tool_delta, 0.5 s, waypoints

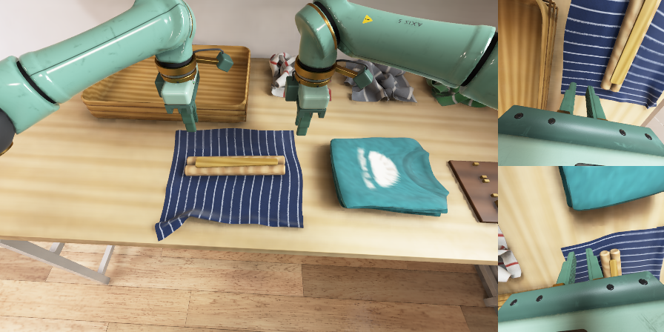R 114 383 383, 1 100 0, -2 0 -100, 20. L -127 383 393, 0 100 -1, -1 -1 -100, 20. Base. Head 3 54. Camera 1237, 0 81 58, 100 0 0

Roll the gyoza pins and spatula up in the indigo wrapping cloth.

R500500500 L500500500 B522528499
